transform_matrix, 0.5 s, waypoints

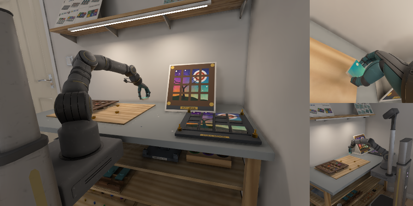R 647 14 79, 0 0 -100, 90 -44 0, 43, tips 13 11 104, 18 67 105, 3 67 105. Base. Camera -322 -447 273, 91 36 -22, 35 -93 -6
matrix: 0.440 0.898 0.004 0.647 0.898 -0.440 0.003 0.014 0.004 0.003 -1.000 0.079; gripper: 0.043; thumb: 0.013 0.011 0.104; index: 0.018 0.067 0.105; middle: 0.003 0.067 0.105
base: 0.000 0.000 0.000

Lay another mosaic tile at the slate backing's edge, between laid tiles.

matrix: 0.717 0.697 0.000 0.531 0.697 -0.717 -0.003 -0.149 -0.002 0.002 -1.000 0.079; gripper: 0.029; thumb: 0.014 0.024 0.102; index: 0.018 0.060 0.104; middle: 0.003 0.062 0.104
